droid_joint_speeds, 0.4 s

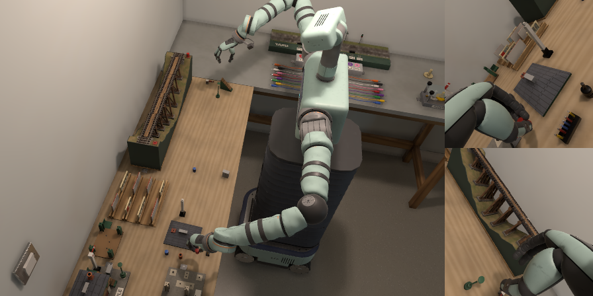R joints 85 94 -77 131 89 -63 68, 432 -254 233, 0 0 -100, 96 27 0, 33, tips 12 17 105, 18 62 106, 3 63 105. L joints -19 91 -5 83 138 -39 -41, 357 600 58, 0 0 -100, -97 25 0, 4, tips 13 -31 104, 18 -45 104, 4 -51 106. Torso joints 295. Base. Camera 240 1240 1394, 7 -64 -76, -98 -19 7

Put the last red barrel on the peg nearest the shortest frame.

[0.00, 0.01, 0.00, 0.01, 0.00, 0.00, 0.01, 0.58, 0.000, 0.000, 0.000, 0.000, 0.000, 0.000, 0.000, 0.000, 0.000, 1.35, -0.01, -0.82, 0.07, -0.74, -0.29, 1.11, 1.00, -0.002, 0.014, 0.004, 0.001, -0.009, 0.005, -0.001, -0.004, 0.001, -0.001, 0.000, 0.000, 0.000]
